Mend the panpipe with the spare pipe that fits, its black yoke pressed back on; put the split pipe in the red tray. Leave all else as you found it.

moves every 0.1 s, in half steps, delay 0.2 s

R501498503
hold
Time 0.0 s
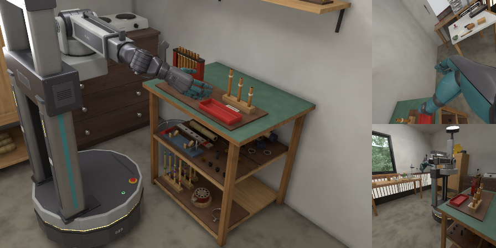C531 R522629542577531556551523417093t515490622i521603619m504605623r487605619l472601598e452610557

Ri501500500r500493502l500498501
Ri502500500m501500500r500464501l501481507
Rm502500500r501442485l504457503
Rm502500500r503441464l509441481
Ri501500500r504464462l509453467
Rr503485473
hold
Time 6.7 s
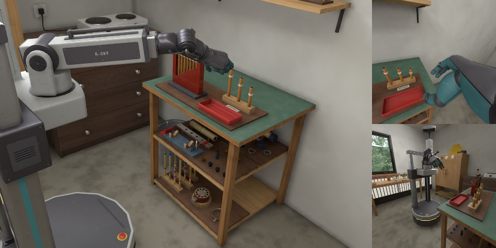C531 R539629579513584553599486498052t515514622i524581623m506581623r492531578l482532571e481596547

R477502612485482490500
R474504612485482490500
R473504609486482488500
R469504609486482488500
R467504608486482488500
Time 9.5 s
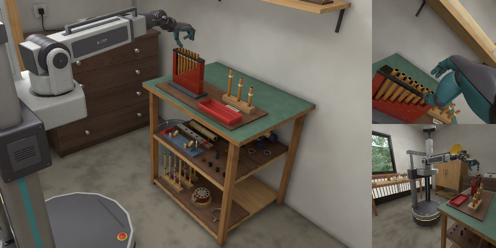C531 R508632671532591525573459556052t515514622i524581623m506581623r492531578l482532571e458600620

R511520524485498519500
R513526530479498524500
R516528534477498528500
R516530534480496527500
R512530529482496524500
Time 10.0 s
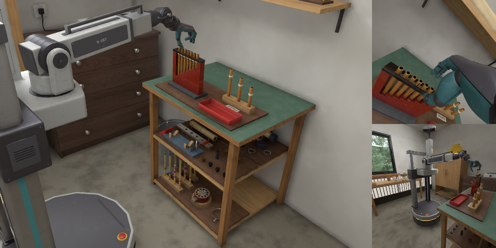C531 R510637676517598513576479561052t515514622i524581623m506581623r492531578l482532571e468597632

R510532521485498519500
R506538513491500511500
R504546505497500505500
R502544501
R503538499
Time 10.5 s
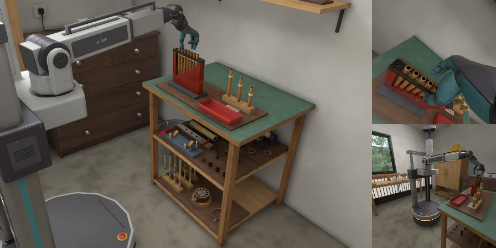C531 R511647681501600500577500564052t515514622i524581623m506581623r492531578l482532571e476600642

R503520499500500500500
hold
R501500498
hold
hold
hold
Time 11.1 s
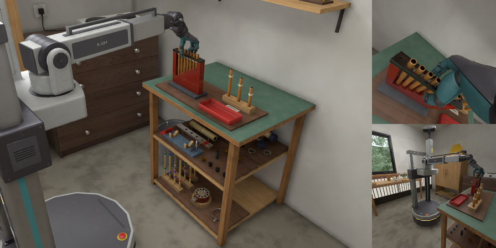C531 R511653681500600500577500564052t515514622i524581623m506581623r492531578l482532571e476604642

hold
R500500500
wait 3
Rt500504500i500497500m500497500
Rt500508500i500494500m500493500
Rt500510500i500491500m500490500
Rt500509500i500489500m500489500
Ri500491500m500490500
Rt500502500i500499500m500501500
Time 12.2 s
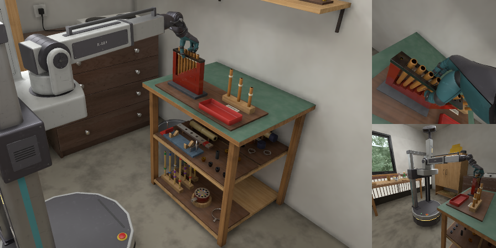C531 R511653681500600500577500564036t515523622i524573623m506573623r492531578l482532571e476604642

Rt500507498i499493499m500495498r500500499
Rt502525490i498483496m500485494r500499496l501500497
Rt505539480i497474493m499476490l502499496
Rt506542476i496471491m499473488r500499496
Rt506543476i496470491m499473488r500499496l502500496
Rt506541477i497471491r500499496l502500496
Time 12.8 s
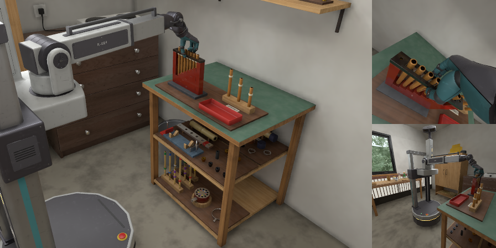C531 R511653682500600500577500564028t515528622i524570623m507570623r492531575l482531567e476604642

Rt505540479i497473492m493475490r500499496l501499496
Rt504536482i496477493m492478491r500499496l501499496
R500500500t504531486i497479495m494480493r500499496l500499496
R501498498t505526489i499482496m498484494r500499496
Rt505524490i499483496r500499496l500500498
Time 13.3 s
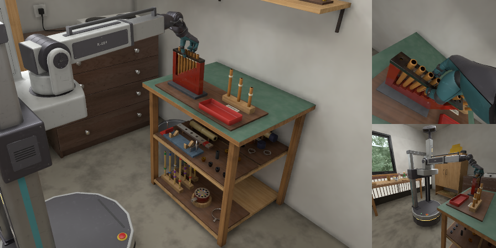C531 R511653682500600500577500564028t514527622i523570623m506570623r492529570l484530561e476604642

R499494497t504523491i498484496m500486495r500500496
Rt503522492l501501499
R501492498t504526490i498483496m499485494r500500497
R501494498t504530487i498481495m499482493r500500497
R501492498t505533486i498479495m499481493
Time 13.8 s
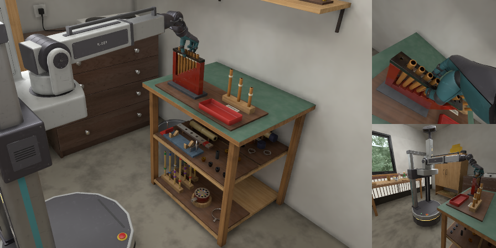C531 R511652682500600500577500564029t515526622i524569623m506570623r492528565l484531557e476603642

R501494498t505534484m499480492
R501492498t505535484i497479494r499501498
R500490500t505534485m499481492
R502486501t505532486i497480495m499482493
R503482499
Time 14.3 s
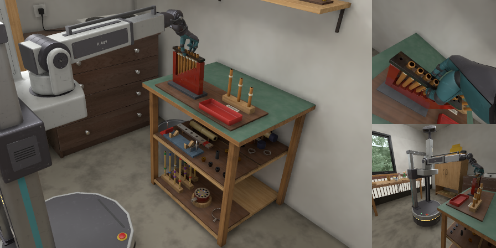C531 R511651681500600500577500564028t515526622i524569623m506569623r492529564l483531557e476602642

R501478498t505531486i498482495m499483493l500500501
R501474498t505530487
R501472498t504529488i498482496m499484494
R503474499t504530488
R502480501t504532486i498481495
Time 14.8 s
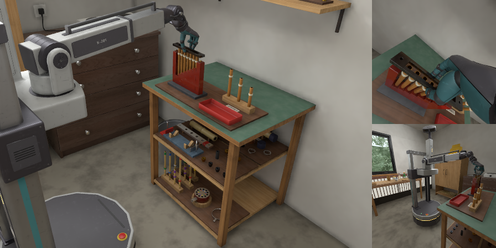C531 R511645681500600500577500564028t516526622i524569623m506568623r492529564l483531557e476597642

Rt504531487
Rt503530488i498482495m500485494
R501500498
hold
R494498491t503531487
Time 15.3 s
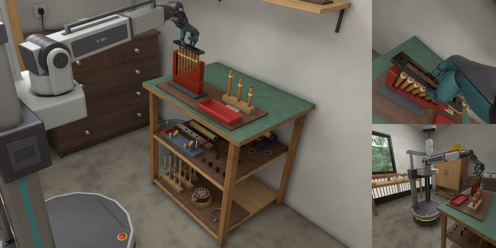C531 R511642682500600500577500564028t516525622i524569623m506568623r492529564l483531557e476595642

R477496477500498500500t503532486m499484494
R456496461
R437496446499496502500
R434506444
R446524455
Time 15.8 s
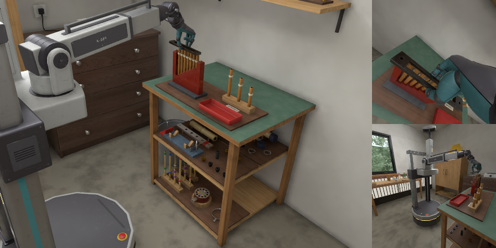C531 R502641674500600499576500565028t516526622i524569623m505568623r492529564l483531557e468594634

R467552471500498500500
R486580486
R496598495499500502500
R501606498
R503610499
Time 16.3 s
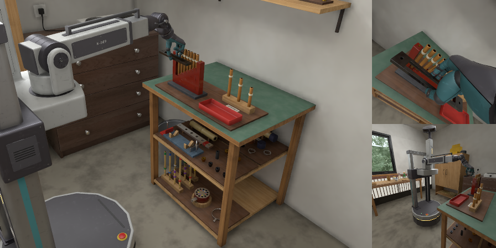C531 R494657667500600499575500566028t516526622i524569623m505568623r492529564l483531557e460607627

R503610499
R501606498
R501606498
R501594498
R501576498
